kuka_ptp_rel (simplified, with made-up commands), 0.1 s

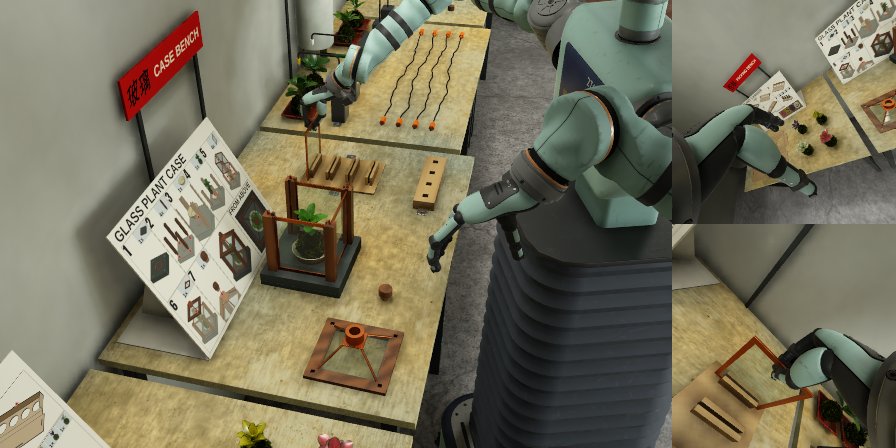R joints 58 82 -88 88 48 -34 89, 513 -488 130, 8 -2 -100, 94 -33 8, 0, tips 13 36 104, 17 44 105, 3 45 105. L joints -16 95 49 121 122 -97 61, 353 405 452, 0 0 -100, -100 0 0, 81, tips 13 10 103, 18 -89 104, 3 -89 105. Torso joints 344. Base. Camera 560 1046 1007, -5 -79 -61, -100 8 -2

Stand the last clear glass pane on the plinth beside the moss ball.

R: PTP_REL {A1 0.13, A2 0.10, A3 -0.05, A4 0.01, A5 0.24, A6 0.04, A7 -0.23}
